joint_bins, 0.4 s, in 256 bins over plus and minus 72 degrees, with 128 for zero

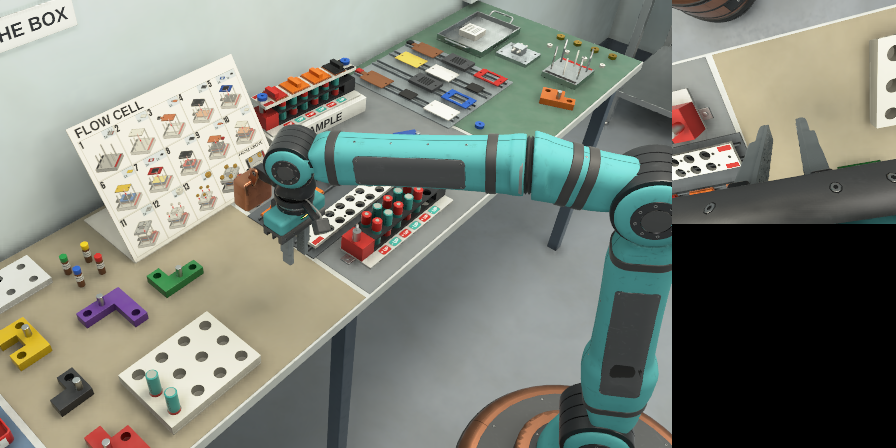R joints -45 4 96 -1 80 28, 513 445 135, 0 -1 -100, -30 95 -1, 27. Camera -273 859 1030, 62 -39 -68, -51 -86 3

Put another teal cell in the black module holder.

116 138 116 128 130 140 62
